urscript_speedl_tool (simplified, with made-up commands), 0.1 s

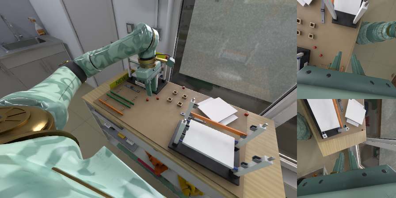R 457 207 105, 24 91 35, 50 -42 76, 16. L 15 320 371, 13 99 -9, -53 -1 -85, 30. Base. Head 34 45. Camera 641, 0 71 71, 100 0 0

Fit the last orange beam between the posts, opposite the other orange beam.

right: speedl(in_tool([0.000, 0.000, 0.000, 0.00, 0.00, 0.00]), a=5)
right: rq_move(219)
left: speedl(in_tool([-0.236, 0.019, -0.018, 0.03, 0.10, 0.04]), a=5)
left: rq_move(185)
set_base([0.000, 0.000, 0.00])
set_head([0.00, 0.00])
